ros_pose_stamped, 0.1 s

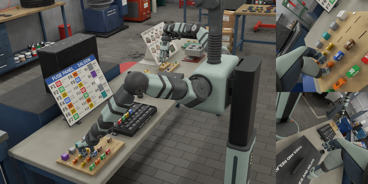R 520 -425 196, 0 0 -100, -14 99 0, 81, tips 13 -10 103, 18 89 104, 3 90 105, -11 90 102. L 485 486 32, 0 0 -100, -100 -1 0, 20, tips 12 -23 104, 20 -56 105, 5 -55 105, -9 -34 55. Base. Camera -356 1321 920, 48 -75 -44, -86 -51 -6
right_pose: {position: {x: 0.5196, y: -0.4252, z: 0.1961}, orientation: {x: 0.069, y: -0.998, z: -0.001, w: 0.001}}
right_gripper: {position: 0.0806}
right_thumb: {thumb_x: 0.0125, thumb_y: -0.0103, thumb_z: 0.1033}
right_index: {index_x: 0.0177, index_y: 0.0890, index_z: 0.1043}
right_middle: {middle_x: 0.0033, middle_y: 0.0896, middle_z: 0.1053}
right_ring: {ring_x: -0.0105, ring_y: 0.0899, ring_z: 0.1022}
left_pose: {position: {x: 0.4845, y: 0.4864, z: 0.0323}, orientation: {x: -0.712, y: 0.702, z: -0.002, w: 0.001}}
left_gripper: {position: 0.0200}
left_thumb: {thumb_x: 0.0124, thumb_y: -0.0231, thumb_z: 0.1045}
left_index: {index_x: 0.0197, index_y: -0.0561, index_z: 0.1050}
left_middle: {middle_x: 0.0047, middle_y: -0.0552, middle_z: 0.1052}
left_ring: {ring_x: -0.0086, ring_y: -0.0340, ring_z: 0.0551}
base: {forward: 0.0000, left: 0.0000, turn_left: 0.000}

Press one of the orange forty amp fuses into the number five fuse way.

right_pose: {position: {x: 0.5195, y: -0.4254, z: 0.1961}, orientation: {x: 0.069, y: -0.998, z: -0.002, w: 0.001}}
left_pose: {position: {x: 0.4850, y: 0.4863, z: 0.0192}, orientation: {x: -0.712, y: 0.702, z: -0.001, w: 0.001}}
left_thumb: {thumb_x: 0.0124, thumb_y: -0.0232, thumb_z: 0.1045}
left_index: {index_x: 0.0197, index_y: -0.0569, index_z: 0.1052}
left_middle: {middle_x: 0.0047, middle_y: -0.0553, middle_z: 0.1051}
left_ring: {ring_x: -0.0086, ring_y: -0.0342, ring_z: 0.0547}
